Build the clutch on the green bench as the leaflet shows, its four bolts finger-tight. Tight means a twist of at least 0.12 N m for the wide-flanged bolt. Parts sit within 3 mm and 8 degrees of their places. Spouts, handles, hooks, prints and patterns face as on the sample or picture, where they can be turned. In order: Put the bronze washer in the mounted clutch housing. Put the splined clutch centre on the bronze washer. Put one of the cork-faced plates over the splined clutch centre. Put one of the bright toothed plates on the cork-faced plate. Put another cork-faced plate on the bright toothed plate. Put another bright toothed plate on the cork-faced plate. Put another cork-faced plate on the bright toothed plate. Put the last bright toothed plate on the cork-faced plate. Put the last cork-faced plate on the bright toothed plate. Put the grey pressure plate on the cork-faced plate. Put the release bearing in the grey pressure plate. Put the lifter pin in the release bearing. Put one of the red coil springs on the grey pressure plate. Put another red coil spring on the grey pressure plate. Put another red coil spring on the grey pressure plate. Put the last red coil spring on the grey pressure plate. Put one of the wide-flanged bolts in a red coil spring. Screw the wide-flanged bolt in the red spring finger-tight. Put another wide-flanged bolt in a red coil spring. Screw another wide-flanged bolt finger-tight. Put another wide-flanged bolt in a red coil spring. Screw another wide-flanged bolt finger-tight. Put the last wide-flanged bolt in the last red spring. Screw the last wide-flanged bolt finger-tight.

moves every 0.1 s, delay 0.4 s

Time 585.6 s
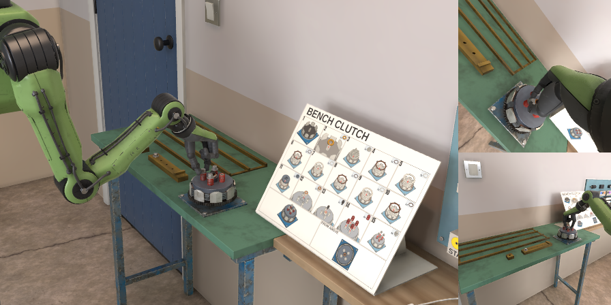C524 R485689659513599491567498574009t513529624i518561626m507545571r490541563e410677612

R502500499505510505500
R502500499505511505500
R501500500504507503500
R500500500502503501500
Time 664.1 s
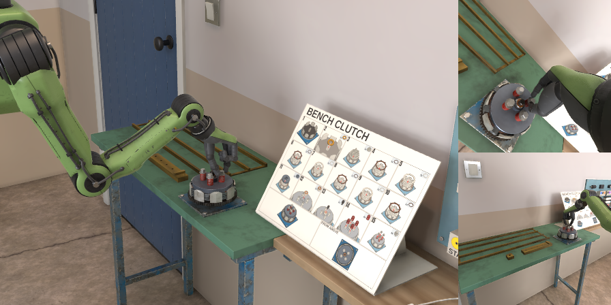C524 R497689656509599492574498567007t512531624i518563626m506544570r490541563e418673614

Ri499494500
Rt500501499i500497499
Rt501507498i502492497m500499498r500500499
Rt501509497i502490496m500500497r500500497
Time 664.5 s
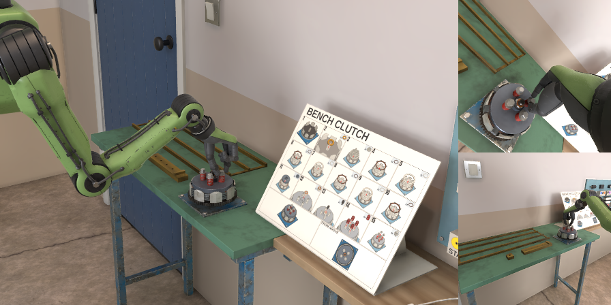C524 R497689656509599492574498567006t515532624i516562626m506544574r490540566e418673614

Rt501511497i502490497m500500497
Rt501512496i502489496m500500497r500500497
Rt501512496i502488496m500500497r500500497
Rt501513496i502486495m500500497
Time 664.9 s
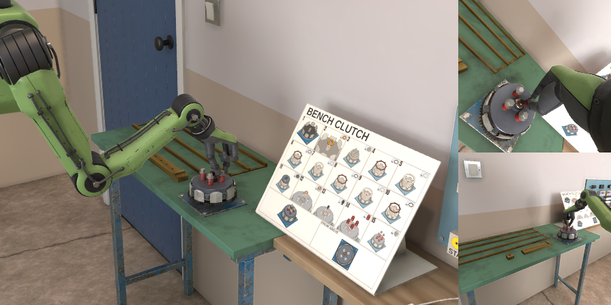C524 R497689656509599492574498567001t515535624i516558625m506544573r490540565e418673614

Rt501514495i502485494m500500497r500500497
hold
Rt501516494i502484493m500500497r500501498
hold
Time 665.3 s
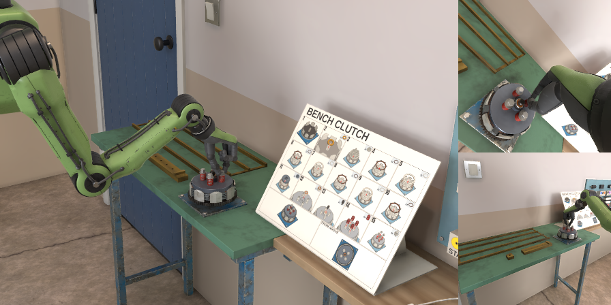C524 R497689656509599492574498567000t516536624i517558625m507544569r490540561e418673614

Rm500500497r500501498
R500500500500500500500
hold
Ri503484494m500501499r500501499
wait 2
Rt502512496i502488496m500500501r500499501
Rt500498500i500502500m500499502r500499502
Rt499495500i500505500m500499503r500499503
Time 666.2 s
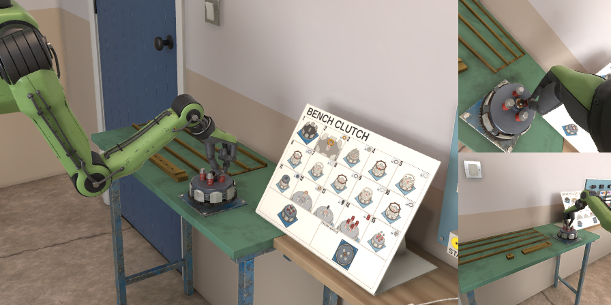C524 R497689656509599492574498567000t516536624i516558625m507545563r490542556e418673614

Rt495496500i503503500m500500503
Rt491500500i507500500r500500502
Rt490504500i509496500m500500502r500500502
Rt493506500i507495500
Rt500508499i501492498m500500502
Rt508512498i496487496r500500501
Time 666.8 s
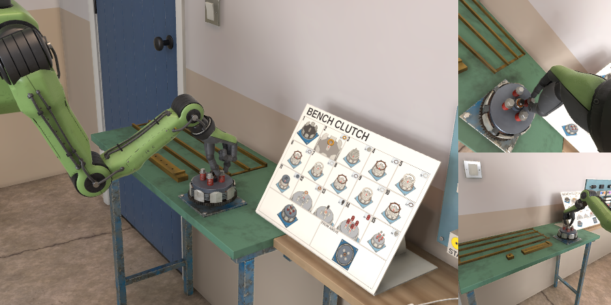C524 R497690656509599492574498567006t513532624i518561625m507544567r490541559e418673614

Rt513515496i494484494
Rt514510498i495489496
R500500500m500500501r500500501
Rt515512497
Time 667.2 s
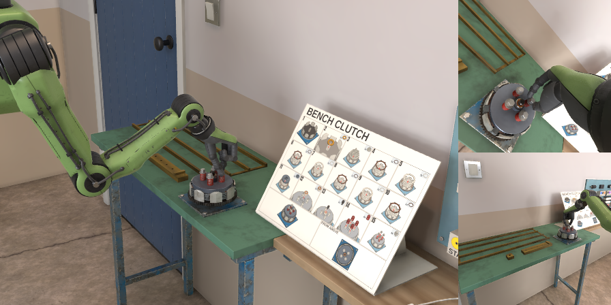C524 R497689656509599492574498567000t506539624i526555624m507544569r490541561e418673614

Rt514513495i497488494
Rt515515495i498487494
Rt514516493i498486493
Ri499485493
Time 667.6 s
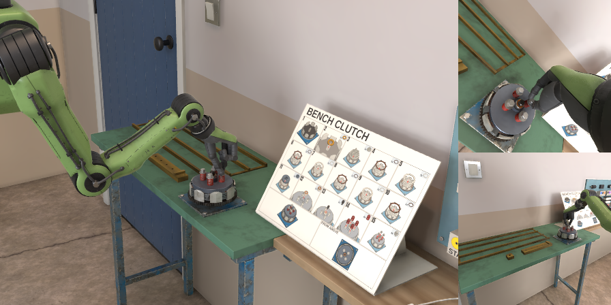C524 R497689656509599492574498567000t507539624i522554625m507544570r490541562e418673614

Rt514517493
hold
Rt510498501i498503500
Rt510495501i497506500
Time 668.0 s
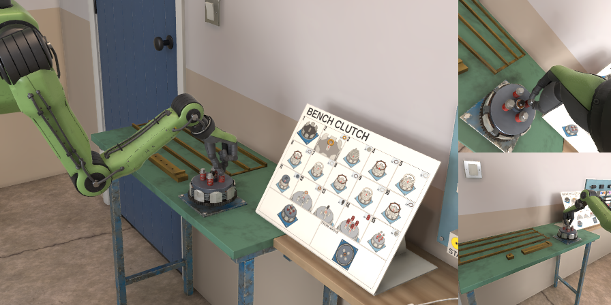C524 R497689656509599492574498567000t507539623i519555625m507544570r490541562e418673614

Rt510494501i497506500
Rt503497500i501503500
Rt494499500i506500500
Rt490503500i510497500
Rt490505500i509495500
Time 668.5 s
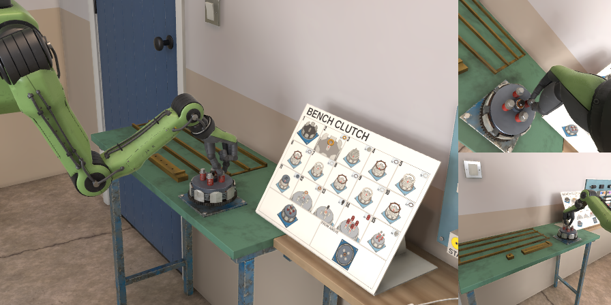C524 R497689656509599492574498567003t511534624i516559625m507544570r490541562e418673614

Rt496507500i504494500
Rt505511499i498490498
Rt512515497i494485495
Rt513515496i495484494
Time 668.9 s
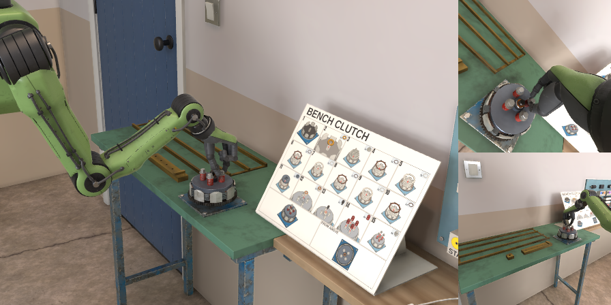C524 R497689656509599492574498567005t509532624i522561625m507545570r490541562e418673614

Rt514510497i496489495
Rt514511497i495489495
Rt513512496i494488494
Rt514514495
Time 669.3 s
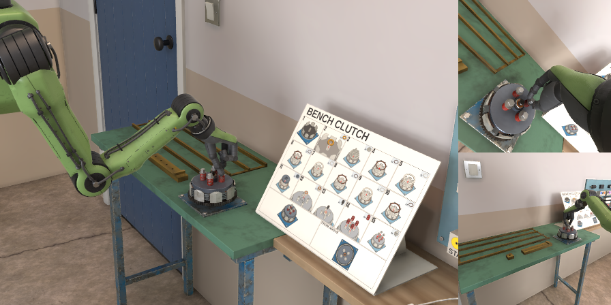C524 R497689656509599492574498567000t507540624i524554625m507545570r490541562e418673614

Rt514516493
Rt514517493i499486493
Rt514518493i500485493
hold
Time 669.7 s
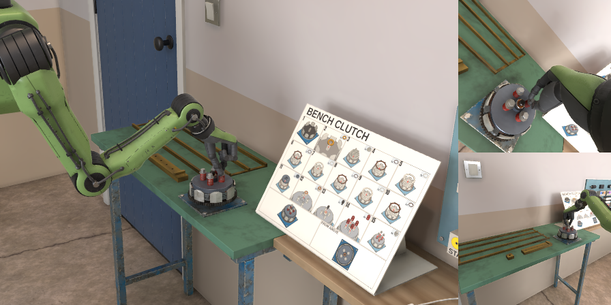C524 R497689656509599492574498567000t508538624i521555625m507545570r490541562e418673614

Rt514519493
Rt509512496i499490496
Rt509500499i497501499
Rt509494501i496507500
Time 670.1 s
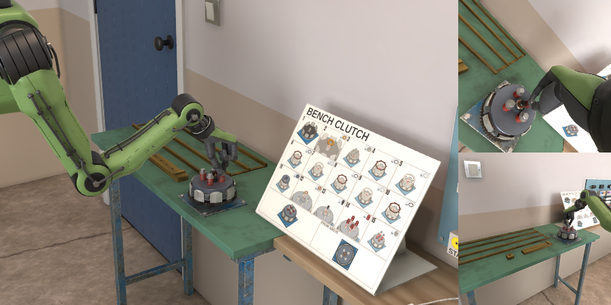C524 R497689656509599492574498567000t507537623i518555625m507545570r490541562e418673615

hold
Rt504498500i499503500
Rt500499500i500501500
Ri501501500
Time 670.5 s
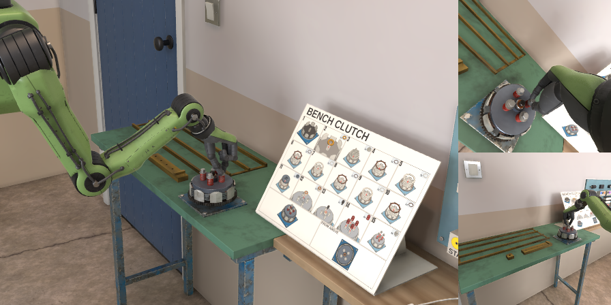C524 R497689656509599492574498567000t508536623i518556625m507545570r490541562e418673614

Ri499500500
Ri499500500m500500502r500499502
Rt499500500m499499504r500499504
hold
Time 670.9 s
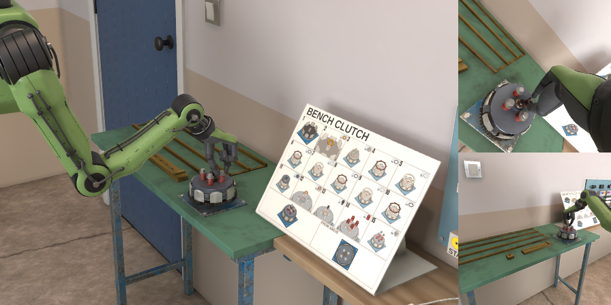C524 R497689656509599492574498567006t516532624i515562625m507545570r490541562e418673614

R500497500t499495500i499505500
R500493500i500505500m500500501
R500484499501502501500
R499475497502505503500
R499468493503508503500
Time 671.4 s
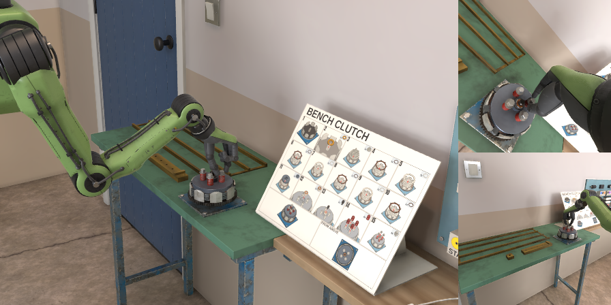C524 R497689656509599492574498567007t515531624i515562625m506544573r490540566e418673614

R498465487503511504500
R497466482503513504500
R497469480503513503500
R497476483503511502500
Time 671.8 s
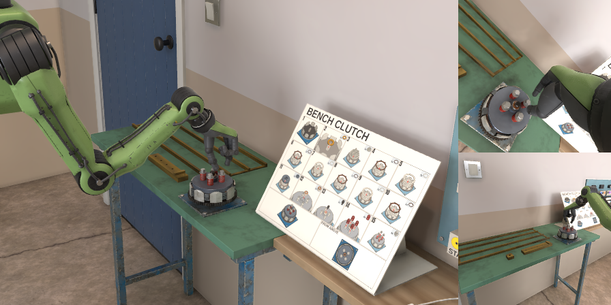C524 R497683655507600494576499565014t515527624i516567625m506544574r490540566e420672615

R498484488502508502500
R499491493501505501500
R500496497
hold
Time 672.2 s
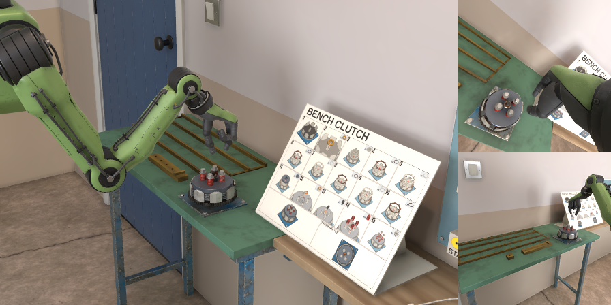C524 R496669649502600498586499551014t515527624i516567625m506544574r490540566e427670613

hold
hold
hold
hold
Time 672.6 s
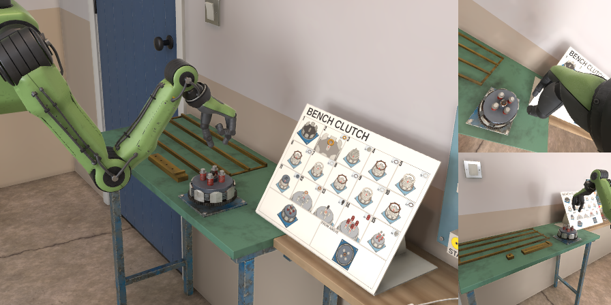C524 R495664645500600500590500543014t515527624i516567625m506544574r490540566e430669611

hold
hold
hold
hold
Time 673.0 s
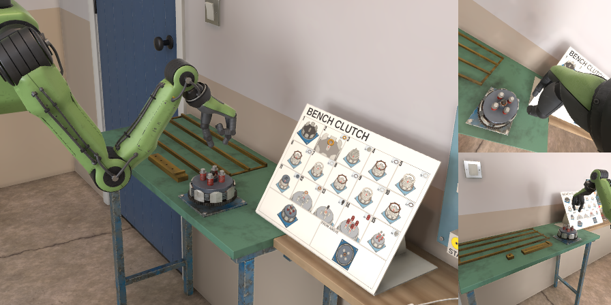C524 R495664645500600500590500543014t515527624i516567625m506544574r490540566e430669611

hold
hold
hold
hold
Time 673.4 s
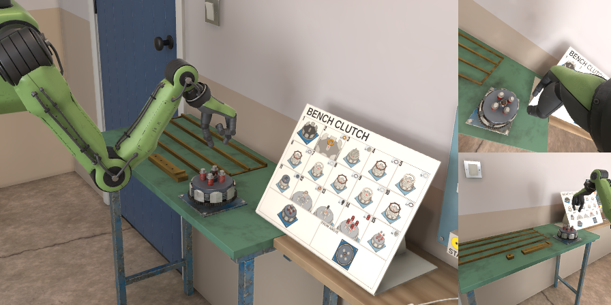C524 R495664645500600500590500543014t515527624i516567625m506544574r490540566e430669611

done
